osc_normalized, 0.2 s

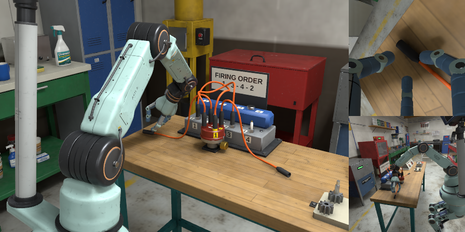R 496 273 853, -13 56 -82, 17 -80 -58, 41, tips 0 -28 147, 25 15 147, -24 14 146. Base. Camera -488 -601 1392, 74 57 -36, 61 -80 -2

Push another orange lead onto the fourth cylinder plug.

[-0.008, 0.053, -0.075, 0.004, -0.013, -0.014, 0.53, 0.000, 0.027, 0.001, -0.029, -0.022, 0.000, 0.022, -0.015, 0.001, 0.000, 0.000, 0.000]
